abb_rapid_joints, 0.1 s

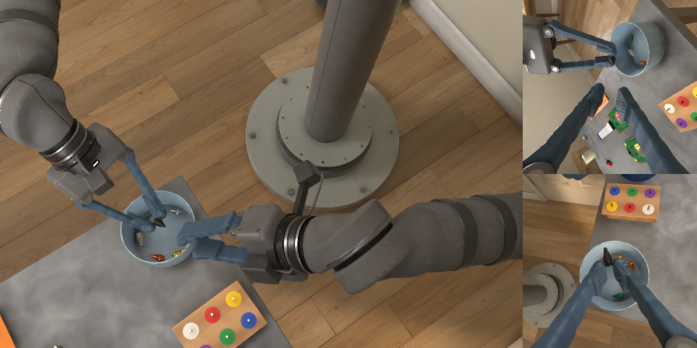R joints 75 23 -77 66 -100 79 -76, 647 -8 120, 0 59 -81, 100 -1 0, 10. L joints 62 42 -58 94 -109 66 -150, 641 89 199, 33 -69 -64, 1 68 -73, 17. Camera 697 232 859, -26 -19 -95, -59 81 1
T_ROB_R: MoveAbsJ [74.6,22.6,-77.4,66.1,-99.8,79.2,-76.0], vmax, fine, tool0;
T_ROB_R: g_MoveTo 9.6;
T_ROB_L: MoveAbsJ [62.2,42.1,-58.3,94.0,-108.7,66.0,-149.8], vmax, fine, tool0;
T_ROB_L: g_MoveTo 17.5;

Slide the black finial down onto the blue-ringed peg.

T_ROB_R: MoveAbsJ [70.1,24.7,-72.0,65.9,-94.0,76.2,-81.4], vmax, fine, tool0;
T_ROB_R: g_MoveTo 8.6;
T_ROB_L: MoveAbsJ [61.7,37.7,-59.9,91.4,-111.9,63.2,-147.3], vmax, fine, tool0;
